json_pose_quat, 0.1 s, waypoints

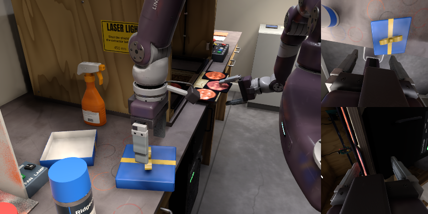R 323 -596 -4, 91 -10 -40, -40 3 -92, 94. L 409 59 139, 0 0 -100, 0 -100 0, 94. Camera 216 514 501, 31 -82 -47, -93 -36 1
{"right": {"position": [0.323, -0.596, -0.004], "rotation": [0.363, -0.564, 0.619, -0.408], "gripper": 0.094}, "left": {"position": [0.409, 0.059, 0.139], "rotation": [0.001, -1.000, 0.000, 0.001], "gripper": 0.094}}

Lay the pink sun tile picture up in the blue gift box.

{"right": {"position": [0.314, -0.594, 0.018], "rotation": [0.457, -0.490, 0.539, -0.510]}, "left": {"position": [0.409, 0.060, 0.139], "rotation": [0.000, -1.000, 0.000, 0.000]}}
